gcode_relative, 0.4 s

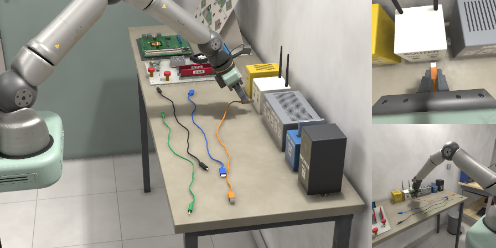R 714 195 52, 50 0 -87, 0 -100 0, 14. Base. Camera 269 -1555 893, 13 88 -46, 99 -15 -2

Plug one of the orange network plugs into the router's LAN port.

G91 G1 X14.6 Y-0.1 Z0.6 A0.0 B0.0 C0.0 S0.5
